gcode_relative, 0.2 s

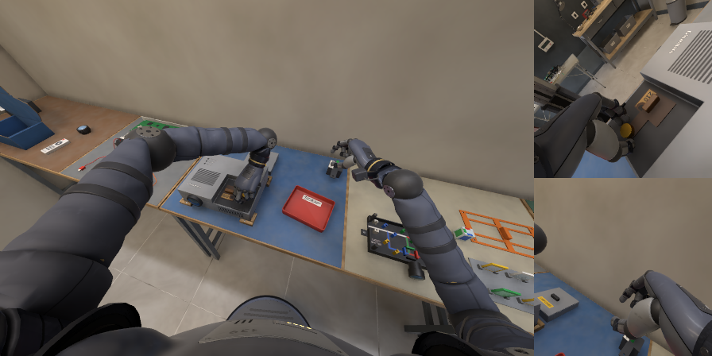R 574 -186 222, 49 41 -77, 84 2 55, 16, tips 15 25 125, 15 68 126, 6 44 75, -10 40 66, -22 39 59. L 498 111 82, 0 0 -100, 85 -53 0, 30, tips 15 -24 125, 24 -69 125, 7 -69 125, -10 -41 66, -22 -39 59. Base. Head 4 50. Camera 127 5 632, 64 5 -77, 7 -100 0

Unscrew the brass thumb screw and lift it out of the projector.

T2 G91 G1 X0.0 Y0.0 Z0.0 A0.0 B0.0 C-1.2 S30.4
